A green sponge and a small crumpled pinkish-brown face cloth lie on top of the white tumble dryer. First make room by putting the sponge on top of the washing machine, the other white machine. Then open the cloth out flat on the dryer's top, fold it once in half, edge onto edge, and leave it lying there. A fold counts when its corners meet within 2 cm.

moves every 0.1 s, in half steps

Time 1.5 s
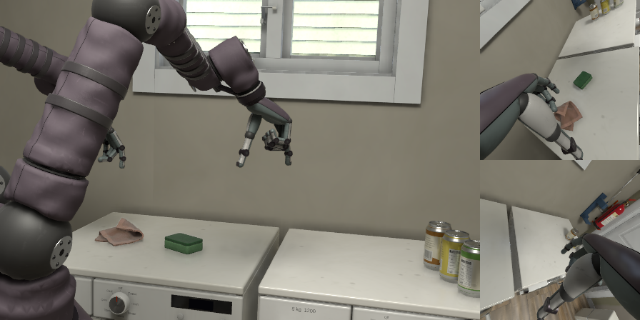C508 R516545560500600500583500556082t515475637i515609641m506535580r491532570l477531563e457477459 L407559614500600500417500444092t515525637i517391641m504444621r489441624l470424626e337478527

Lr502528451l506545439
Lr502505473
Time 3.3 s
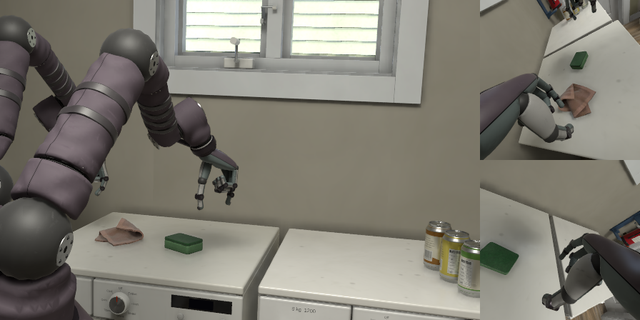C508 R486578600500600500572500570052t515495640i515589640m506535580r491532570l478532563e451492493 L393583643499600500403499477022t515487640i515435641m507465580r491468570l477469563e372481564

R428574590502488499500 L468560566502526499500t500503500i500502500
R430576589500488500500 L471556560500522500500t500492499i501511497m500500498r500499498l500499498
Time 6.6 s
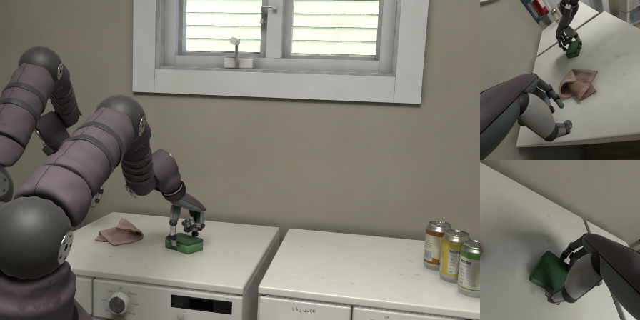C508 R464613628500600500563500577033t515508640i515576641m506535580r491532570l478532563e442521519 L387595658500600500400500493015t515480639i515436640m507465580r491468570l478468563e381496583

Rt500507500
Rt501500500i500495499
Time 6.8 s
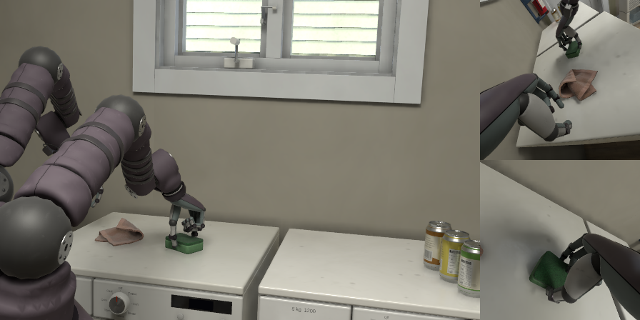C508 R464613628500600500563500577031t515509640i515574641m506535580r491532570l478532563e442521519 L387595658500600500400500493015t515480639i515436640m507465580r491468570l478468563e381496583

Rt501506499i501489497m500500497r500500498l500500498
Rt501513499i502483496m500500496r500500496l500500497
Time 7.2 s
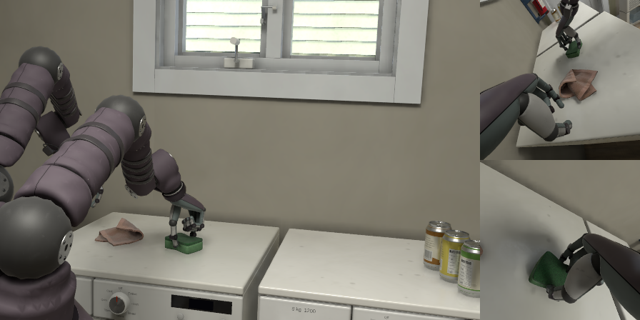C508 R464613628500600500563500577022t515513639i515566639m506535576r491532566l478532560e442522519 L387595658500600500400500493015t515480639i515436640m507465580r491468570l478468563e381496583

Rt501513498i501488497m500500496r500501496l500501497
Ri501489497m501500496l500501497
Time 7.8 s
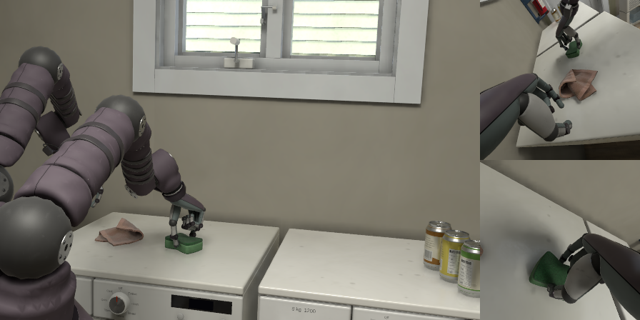C508 R464613628500600500563500577021t515514639i515565640m507536568r491534560l478534554e442522519 L387595658500600500400500493015t515480639i515436640m507465580r491468570l478468563e381496583

R501488497t500503500i500497500m500501502r500500501l500500501
R500468496t500503500m500500504r500499503l500499503
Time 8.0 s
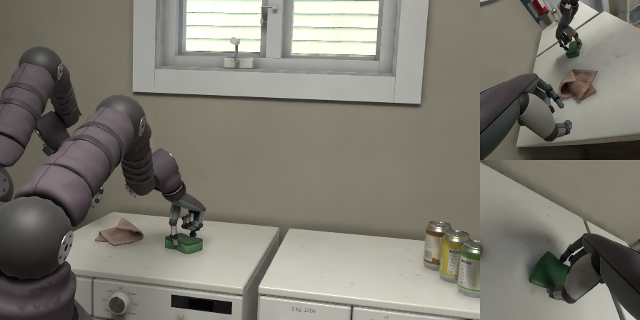C508 R464612628500600500563500577024t515513640i515567641m507536569r491535560l478534554e442521519 L387595658500600500400500493015t515480639i515436640m507465580r491468570l478468563e381496583

R506438491i500496499m500499505r500499505l500499504
R520408483t501504500i501496499m500499505r500499504l500499503
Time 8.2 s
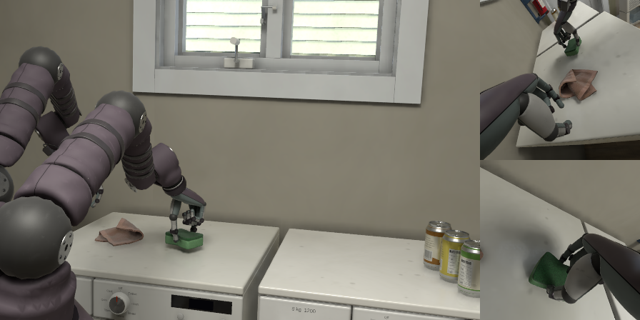C508 R465609628500600500563500577025t515512640i514567641m507536572r491534563l478533557e442519518 L387595658500600500400500493015t515480639i515436640m507465580r491468570l478468563e381496583

R547402469r500499504l500499503
R578420451500502500500t500504500m500500503
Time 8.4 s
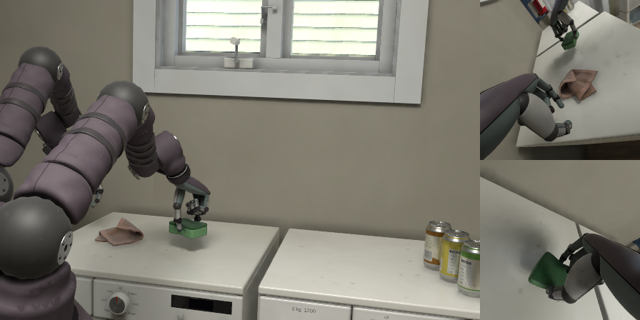C508 R467600626500600500563500577025t515511640i515568641m507535574r491533565l478533558e444515515 L387595658500600500400500493015t515480639i515436640m507465580r491468570l478468563e381496583

R599448436500504500500i500495499m500500502r500500502l500500502
R613472427500506500500m500500502
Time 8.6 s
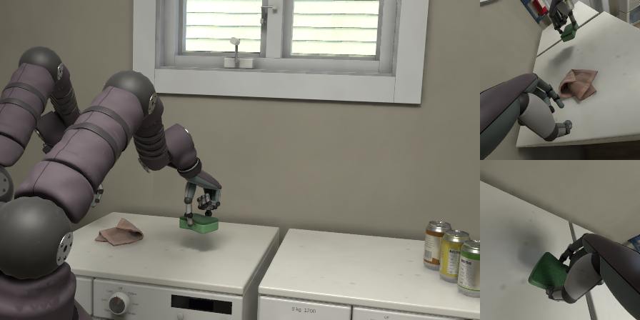C508 R475595621500600500564500577026t515510640i515568641m507535576r491533567l478532560e448510511 L387595658500600500400500493015t515480639i515436640m507465580r491468570l478468563e381496583

R618486424500506500500r500500501l500500501e558466453
R621494422500506500500m500500501e559474455
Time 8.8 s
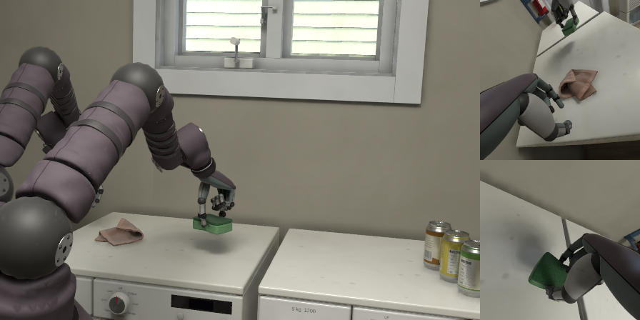C508 R487594614500600500566500575027t515510640i515568642m507535577r491533567l478532560e452506507 L387595658500600500400500493015t515480639i515436640m507465580r491468570l478468563e381496583

R621498422500506500500r500499501e557478456
R620498420498508501500m500500501e554482458
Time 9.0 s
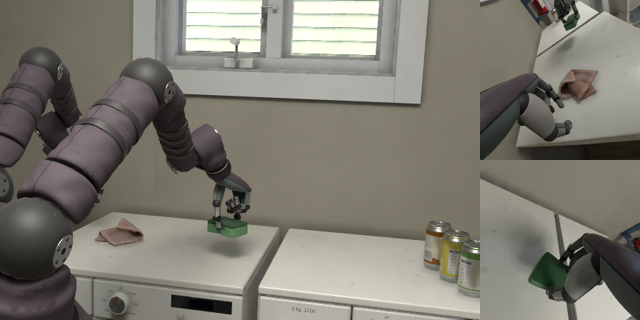C508 R495594609500600500567500575027t515510640i515568642m507535577r491533568l478532560e457504503 L387595658500600500400500493015t515480639i515436640m507465580r491468570l478468563e381497583

R618498421500508500500r500500501l500500501e554486458
R619498423500508500500
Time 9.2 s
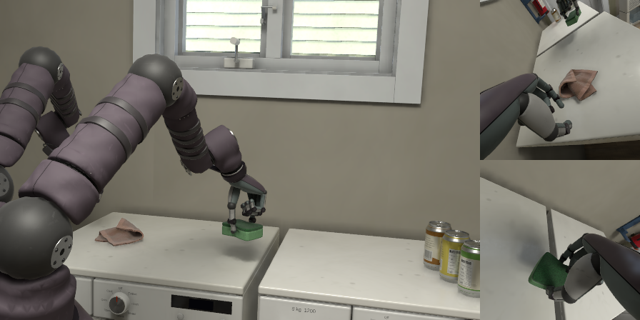C508 R507594601500600500569500573027t515510640i515568642m507535578r491532568l478532561e462502499 L387595658500600500400500493015t515480639i515436640m507465580r491468570l478468563e381496583

R621498422500506500500
R621496422500506500500
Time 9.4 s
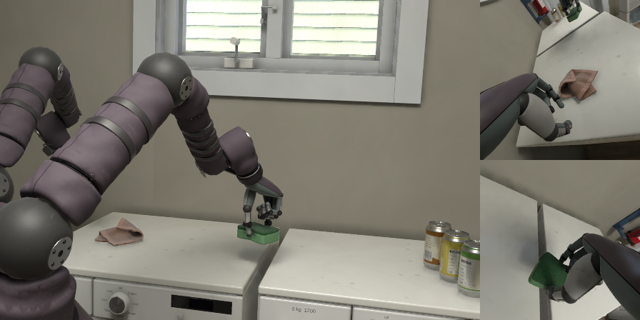C508 R515594596500600500570500572027t515510640i515568642m507535578r491533569l478532561e466502496 L387595658500600500400500493015t515480639i515436640m507465580r491468570l478468563e381497583

R619500423500506500500
R619506423
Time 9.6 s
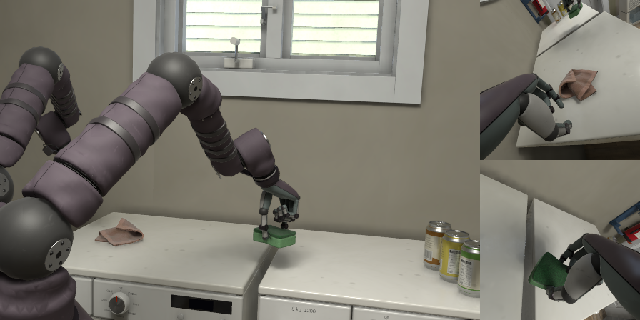C508 R527594589500600500571500570027t515510640i515568642m507535578r491533569l478532561e471502492 L387595658500600500400500493015t515480639i515436640m507465580r491468570l478468563e381497583

R609526429500504500500
R592556440
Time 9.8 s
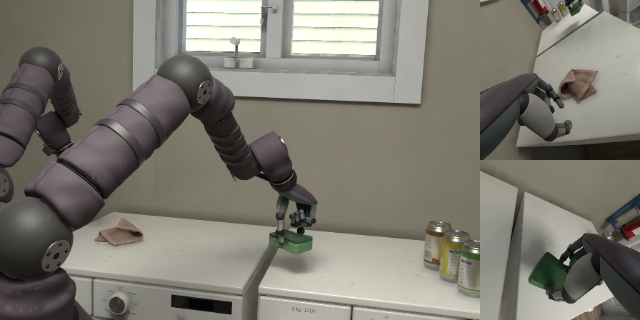C508 R537596583500600500572500569027t515510640i515568642m507535578r491533569l478532561e476503489 L387595658500600500400500493015t515480639i515436640m507465580r491468570l478468563e381497583

R563576457
R536580474
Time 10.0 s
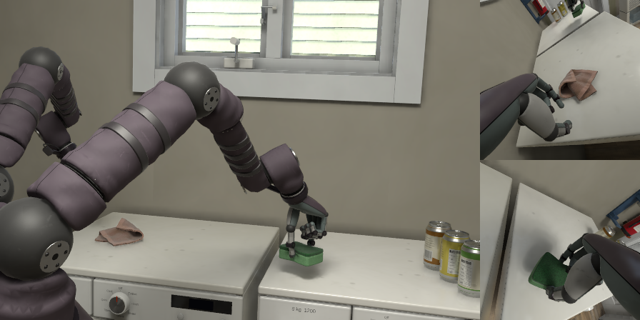C508 R542603580499600500572500569027t515510640i515568642m507535578r491533569l478532561e479506489 L387595658500600500400500493015t515480639i515436640m507465580r491468570l478468563e381497583

R516566488
R505552492
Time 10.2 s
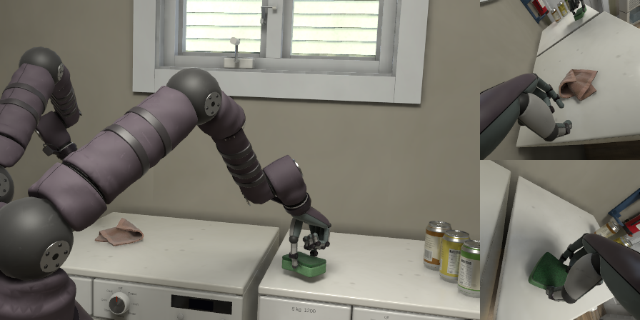C508 R543609579499600500572500569027t515510640i515568642m507535578r491533569l478532561e479508491 L387595658500600500400500493015t515480639i515436640m507465580r491468570l478468563e381497583

R501534497
hold
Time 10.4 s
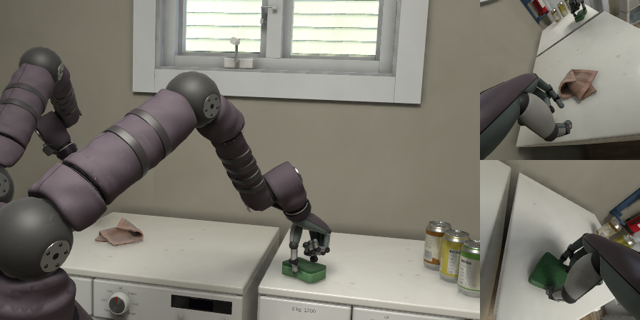C508 R543612579500600500572500569027t515510640i515568642m507535578r491533569l478532561e479510493 L387595658500600500400500493015t515480639i515436640m507465580r491468570l478468563e381497583

hold
hold
R498500497
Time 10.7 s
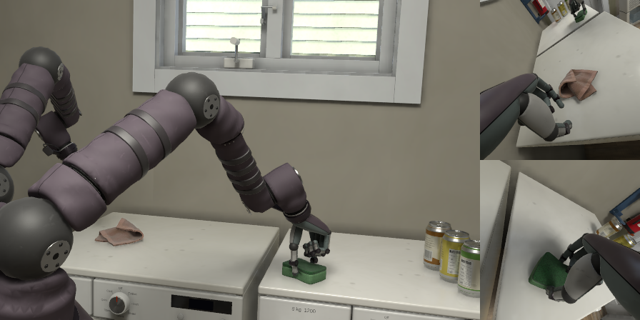C508 R543612579500600500572500569027t515510640i515568642m507535578r491533569l478532561e479510493 L387595658500600500400500493015t515480639i515436640m507465580r491468570l478468563e381497583

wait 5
R499500498
hold
hold
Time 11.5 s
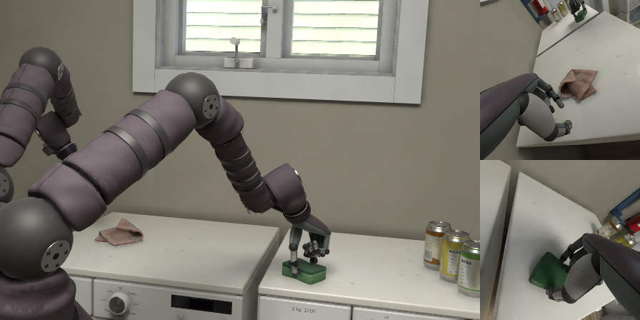C508 R543612579500600500572500569027t514510640i515568642m507535578r491533569l478532561e479510493 L387595658500600500400500493015t515480639i515436640m507465580r491468570l478468563e381497583

R499498498t501504500i501497499
R499496498t500498500i500505500m500500501r500500501l500499501
Rt500492499i500513499m500500502
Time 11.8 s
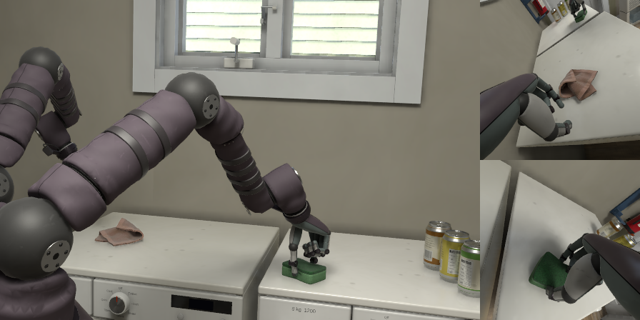C508 R543612579500600500572500569028t515510640i515569642m507535578r491533569l478532561e479510493 L387595658500600500400500493015t515480639i515436640m507465580r491468570l478468563e381497583

Rt500491499i500513499
Rt501492500i501510499
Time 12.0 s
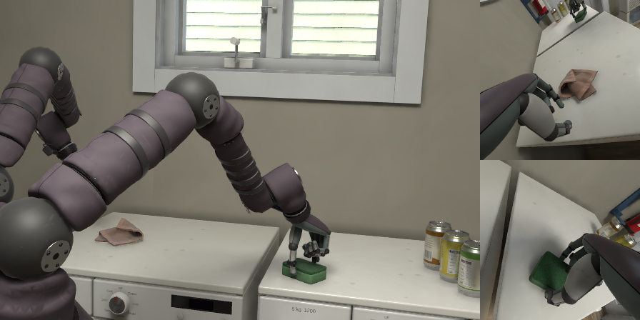C508 R543612579500600500572500569040t514503639i515581641m507535580r491533570l478531562e479510493 L387595658500600500400500493015t515480639i515436640m507465580r491468570l478468563e381497583

Rt500496500
Rt500499500i500501500
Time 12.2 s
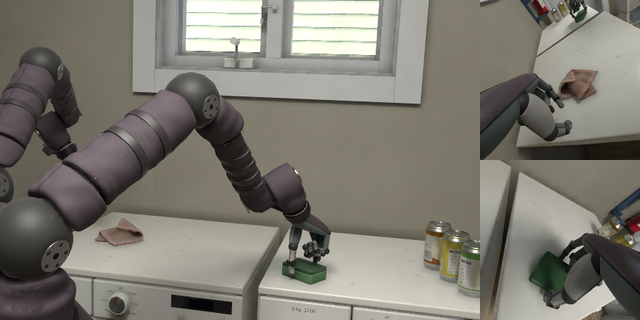C508 R543612579500600500572500569047t515499640i515585641m507535580r491533570l478531562e479510493 L387595658500600500400500493015t515480639i515436640m507465580r491468570l478468563e381497583

R500494496
R500476496
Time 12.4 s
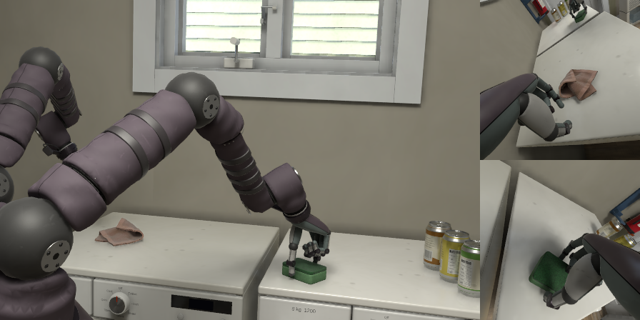C508 R543612579500600500572500569046t515499640i515585641m507535580r491533570l478531562e479510493 L387595658500600500400500493015t515480639i515436640m507465580r491468570l478468563e381497583

R498452497e509484476
R491418501e508470463
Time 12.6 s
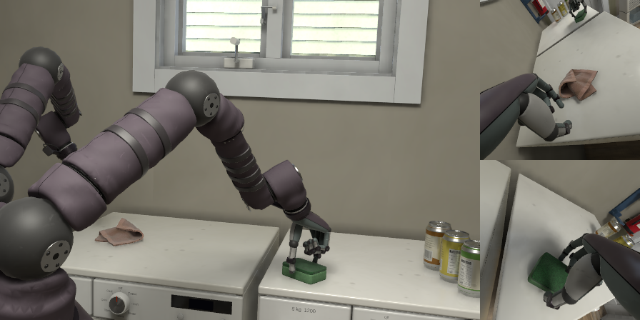C508 R543609579500600500572500569046t515499639i515585641m507535580r491533570l478531562e479509492 L387595658500600500400500493015t515480639i515436640m507465580r491468570l478468563e381497583

R480396505t500506500i500494500e500462461
R449406519t500512500i500488500e479460477
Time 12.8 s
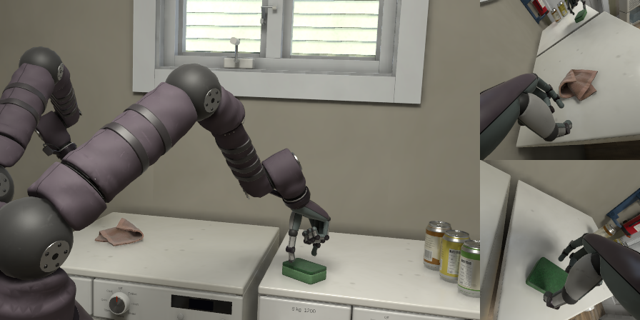C508 R542601579500600500572500569044t515500639i515583641m507535580r491533570l478531562e479505488 L387595658500600500400500493015t515480639i515436640m507465580r491468570l478468563e381496583

R413432534500502500500i500488500e458462500
R385466546501502502500t500508500i500488500e440468520 L501498497
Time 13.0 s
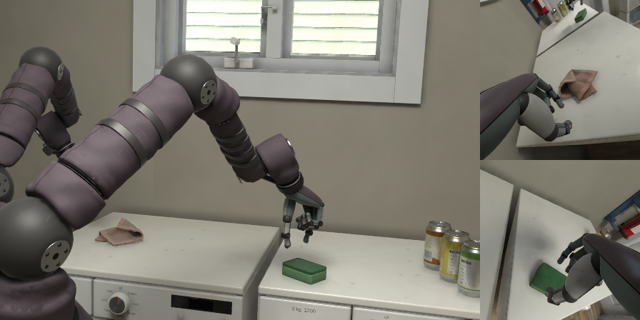C508 R536595582500600500572500569031t515509640i515574641m507535580r491533570l478531562e476502487 L387595657500600500400500493015t515480639i515436640m507465580r491468570l478468563e381496584

R376484549504504502500i500488500e432474530
R371498550504504502500t500504500i500494500
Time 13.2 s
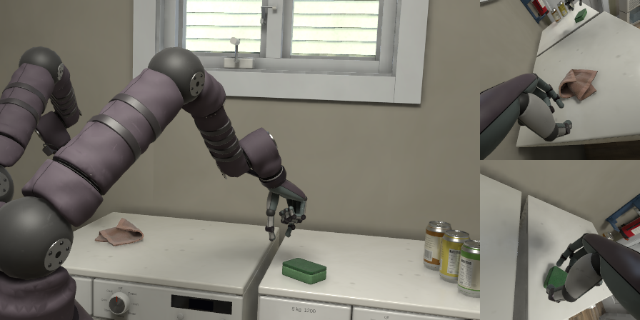C508 R526593586499600501573500568024t515512640i515567641m507535580r491533570l478531562e471499490 L387595658500600500400500493015t515480639i515436640m507465580r491468570l478468563e381496584

R369500551505504504500t500505500i500496500
R369502551505504504500t500507500
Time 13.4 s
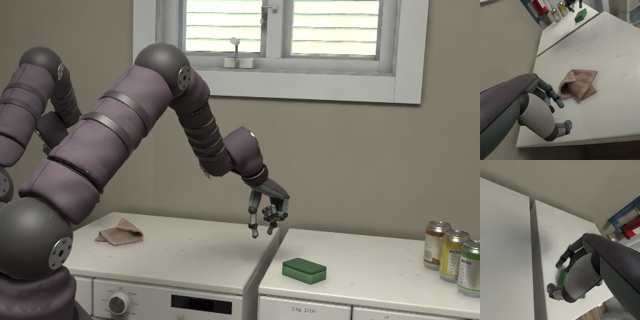C508 R518593590499600502574500568021t515514640i515564641m507535580r491533570l478531562e464498492 L387595658500600500400500493015t515480639i515436640m507465580r491468570l478468563e381496583

R369502551505506504500t500499500i500496499
R368502549505506504500t501503499i501492498m500500498r500500499l500501499
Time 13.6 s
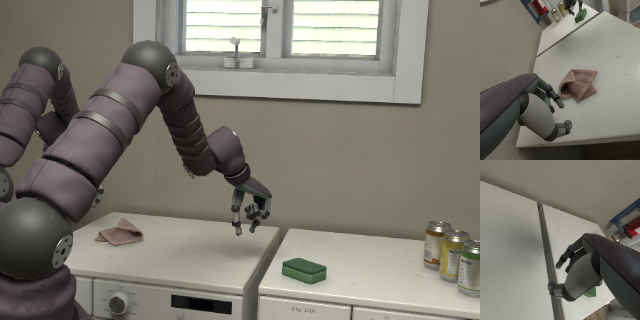C508 R505593595497600504575500566016t515518640i515563641m507535580r491533570l478531562e458497495 L387595658500600500400500493015t515480639i515436640m507465580r491468570l478468563e381496583

R368502549506506506500t500502500i500498500m499500500r500500501l500501500
R369502551508506505500t501509499i501495498m500500498r500500499l500500499
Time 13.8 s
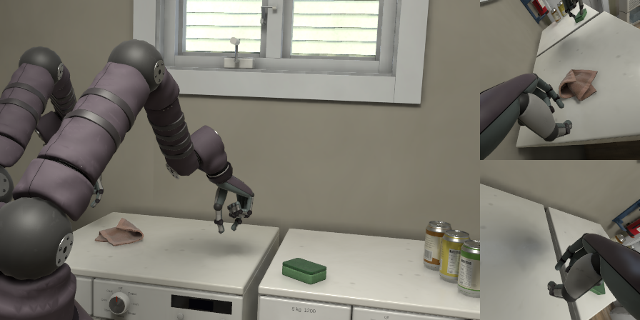C508 R493594600496600505576500565013t515519639i516558640m507535579r491533569l478532562e452497498 L387595658500600500400500493015t515480639i515436640m507465580r491468570l478468563e381496583

R369502551508506505500t500501500i500502500m500500501r500500501l500499501e439508530
R369502551508504505500t500501500i500504501e441514531
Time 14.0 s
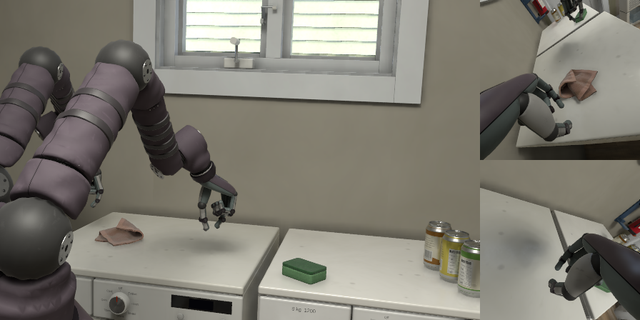C508 R485594603495600507577499564009t515522639i516557639m507535578r491533569l478532562e446497501 L387595658500600500400500493015t515480639i515436640m507465580r491468570l478468563e381496583

R369502551506504506500i499505502l500500501
R369502551506506506500
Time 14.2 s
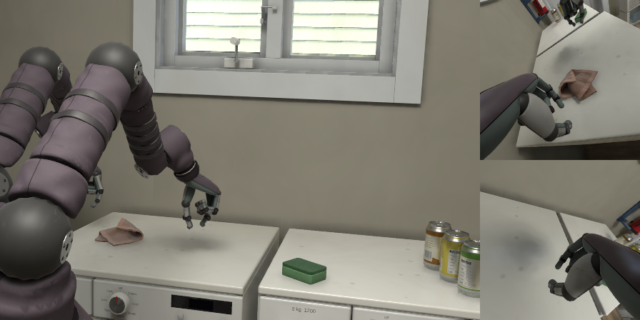C508 R472594609493599509578499563012t515521639i515562641m507535580r491533570l478531563e442498503 L387595658500600500400500493015t515480639i515436640m507465580r491468570l478468563e381496583

R368502552506506506500
R369504551505506504500
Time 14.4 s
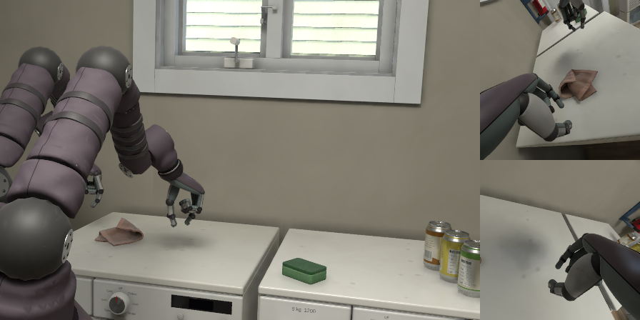C508 R461595614492599511579500561012t515521639i515562641m507535580r491533570l478532563e436500505 L387595658500600500400500493015t515480639i515436640m507465580r491468570l478468563e381496583

R369508551507504503500
R372520552507504503500
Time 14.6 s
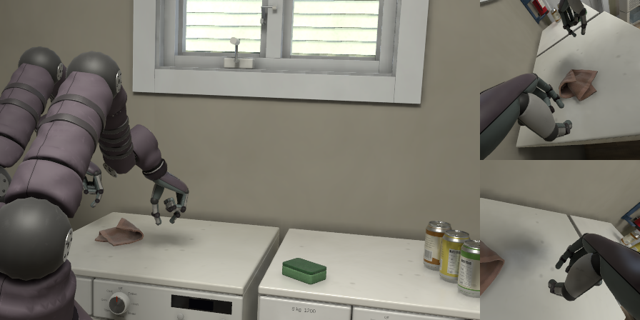C508 R450595619491599513580500560012t515521639i515562641m507535580r491533570l478532563e431503508 L387595658500600500400500493015t515480639i515436640m507465580r491468570l478468563e381496583

R375530552507504503500
R379538552505504504500
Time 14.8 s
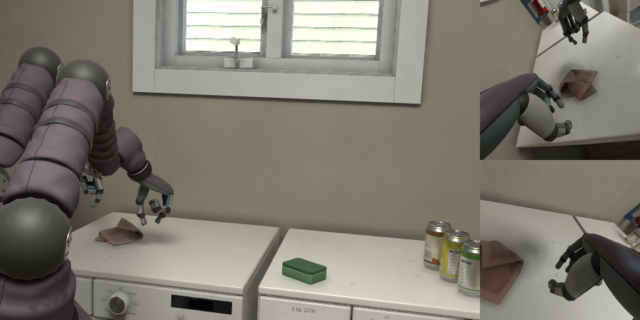C508 R440598623490598514581499559012t515521639i515562641m507535580r491533570l478532563e425507511 L387595658500600500400500493015t515480639i515436640m507465580r491468570l478468563e381496583

R385540549505504504500
R404536542
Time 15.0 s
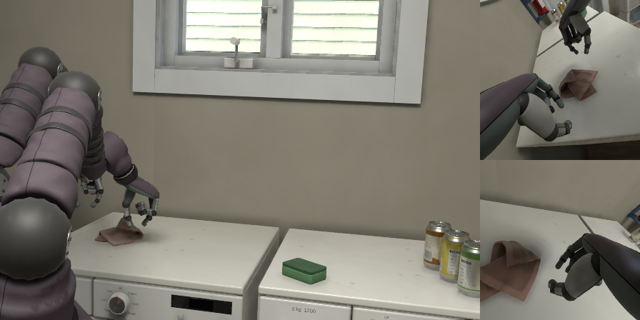C508 R430601628489598516581500558012t515521639i515562641m507535580r491533570l478532563e421512515 L387595658500600500400500493015t515480639i515436640m507465580r491468570l478468563e381496583

R425530531504504502500
R453516519
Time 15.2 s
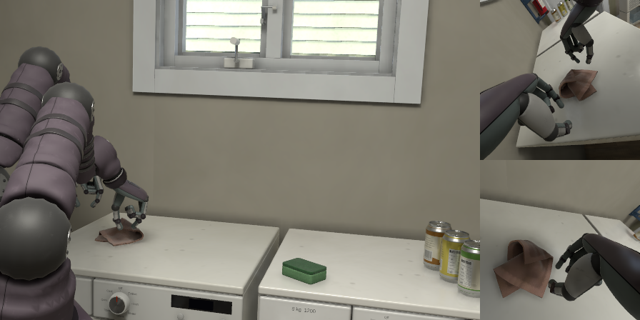C508 R423604631489598516582500557012t515521639i515562641m507535580r491533570l478532563e417517517 L387595658500600500400500493015t515480639i515436640m507465580r491468570l478468563e381496583

hold
R493500500
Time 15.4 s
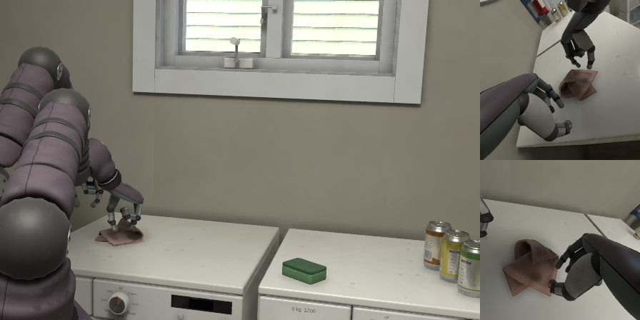C508 R420605632489598517582500557012t515521639i515562641m507535580r491533570l478532563e416519518 L387595658500600500400500493015t515480639i515436640m507465580r491468570l478468563e381496583

hold
hold
hold
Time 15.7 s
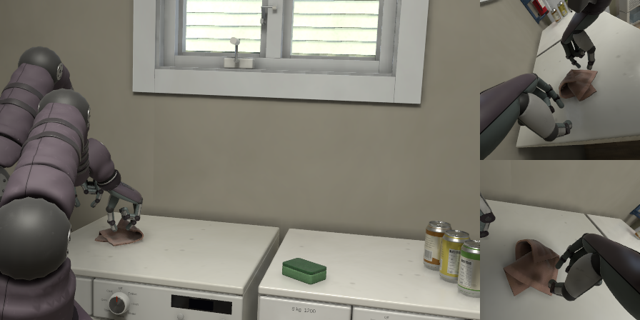C508 R420605633488598517582500557012t515521639i515562641m507535580r491533570l478532563e415519518 L387595658500600500400500493015t515480639i515436640m507465580r491468570l478468563e381496583

hold
hold
R501496497
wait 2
R500514496
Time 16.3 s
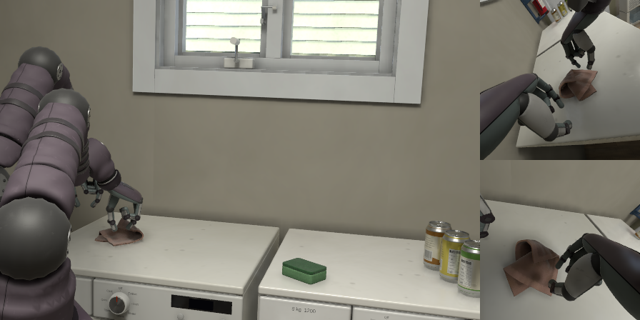C508 R420605633488598517582500557012t515521639i515562641m507535580r491533570l478532563e415519518 L387595658500600500400500493015t515480639i515436640m507465580r491468570l478468563e381496583

R500532496
R501546495e502522511
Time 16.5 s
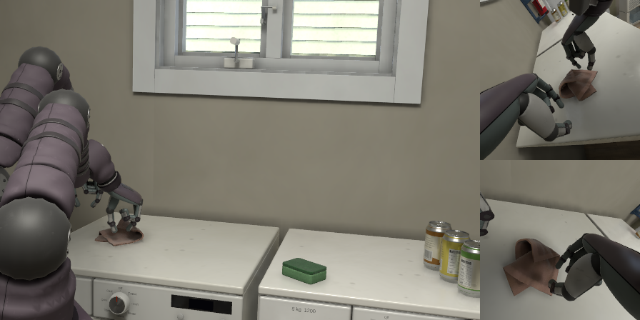C508 R420607633488598517582500557012t515521639i515562641m507535580r491533570l478532563e415520519 L387595658500600500400500493015t515480639i515436640m507465580r491468570l478468563e381496583

R501544495
R501536495
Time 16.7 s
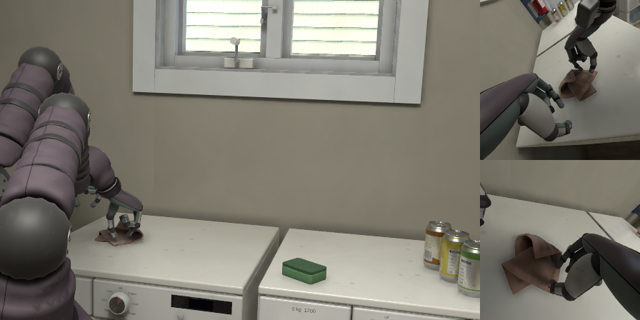C508 R420611632488598517582500557012t515521639i515562641m507535580r491533570l478532563e415522519 L387595658500600500400500493015t515480639i515436640m507465580r491468570l478468563e381496583

R501526495
hold
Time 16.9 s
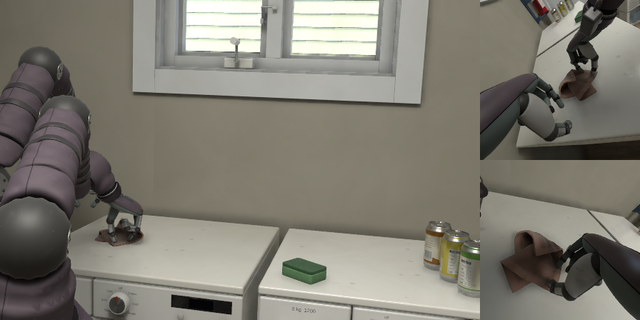C508 R420614632488598517582500557012t515521639i515562641m507535580r491533570l478532563e415523520 L387595658500600500400500493015t515480639i515436640m507465580r491468570l478468563e381496583

hold
R500504496i500501500
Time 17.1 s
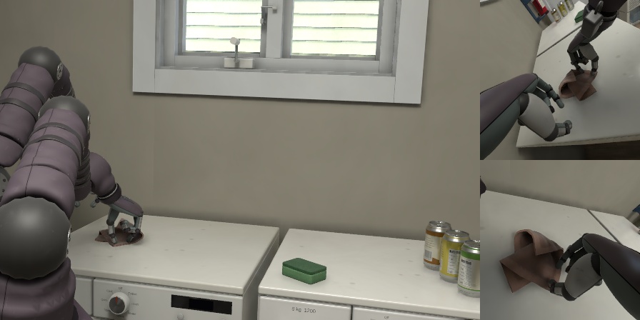C508 R420614632488598518582500557012t515521639i515562641m507535580r491533570l478532563e415523520 L387595657500600500400500493015t515480639i515436640m507465580r491468570l478468563e381496583

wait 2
Rt499500501
Rt500504500i500496500
R500506496
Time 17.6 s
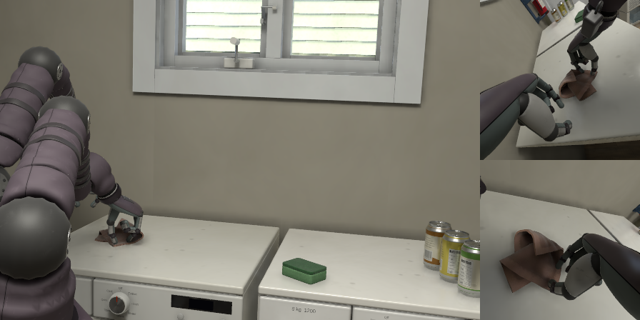C508 R420614632488598518582500557010t516523640i515560641m507535580r491533570l478532563e415523520 L387595657500600500400500493015t515480639i515436640m507465580r491468570l478468563e381496583

Rt500505500i500495500
Rt499504500i499496500
